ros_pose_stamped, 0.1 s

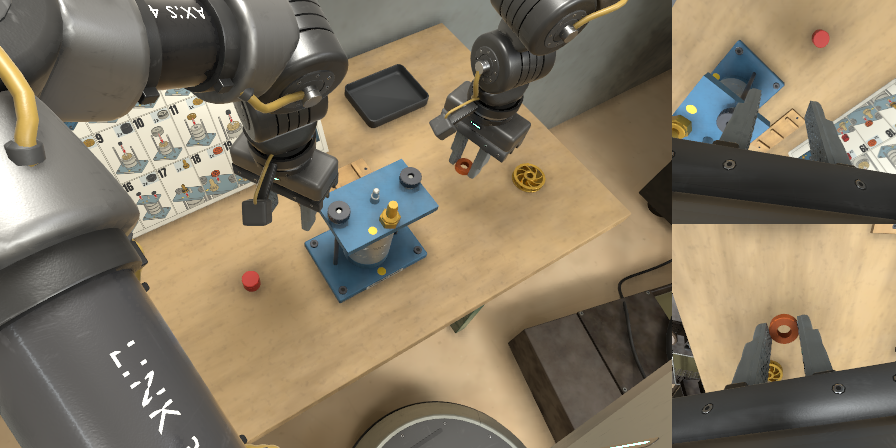R 485 -176 129, 0 1 -100, 97 25 0, 27. L 499 121 203, 0 0 -100, 84 54 0, 44. Camera 200 243 739, 41 -27 -87, -50 -87 3
right_pose: {position: {x: 0.4854, y: -0.1756, z: 0.1290}, orientation: {x: -0.610, y: -0.792, z: -0.002, w: 0.002}}
right_gripper: {position: 0.0267}
left_pose: {position: {x: 0.4987, y: 0.1210, z: 0.2030}, orientation: {x: 0.479, y: 0.878, z: 0.000, w: 0.000}}
left_gripper: {position: 0.0438}

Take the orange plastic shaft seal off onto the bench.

right_pose: {position: {x: 0.4854, y: -0.1867, z: 0.0818}, orientation: {x: -0.671, y: -0.742, z: -0.002, w: 0.002}}
right_gripper: {position: 0.0158}
left_pose: {position: {x: 0.4909, y: 0.0952, z: 0.2208}, orientation: {x: 0.668, y: 0.745, z: 0.000, w: 0.000}}
